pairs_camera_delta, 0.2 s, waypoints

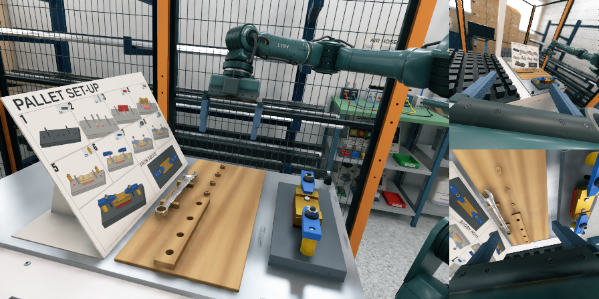R 7 -43 657, -16 99 6, 96 17 -21, 110. L 361 122 14, -72 -25 65, 70 -24 68, 110. Base. Camera 376, 8 -93 -37

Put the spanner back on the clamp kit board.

R: position x=+2 y=-1 z=-1 rotation rx=-0.1 ry=+0.0 rz=-0.2 | L: position x=+0 y=+0 z=+0
